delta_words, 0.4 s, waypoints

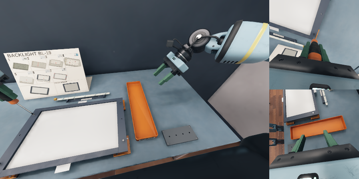R 119 274 359, -64 76 -11, -18 -1 98, 62. L -546 294 252, 0 100 1, -96 1 -28, 29. Base. Head -10 45. Camera 488, 0 70 71, 100 0 0

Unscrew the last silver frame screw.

R right 0 L left 4 down 2 near 2 ccw 44 close 29 B500500500
